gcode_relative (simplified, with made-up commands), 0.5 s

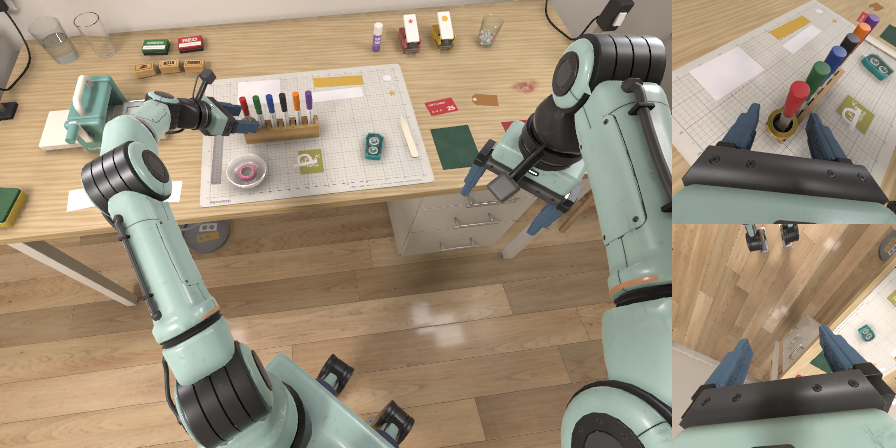R 363 12 1077, 0 0 -100, 0 100 0, 94. L 395 634 822, 76 -14 -64, -18 -98 0, 66. Camera 7 39 1528, 37 28 -89, 61 -79 0

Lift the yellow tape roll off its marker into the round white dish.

T2 G91 G1 X2.6 Y-0.9 Z-3.0 A0.0 B0.0 C0.0 S38.9
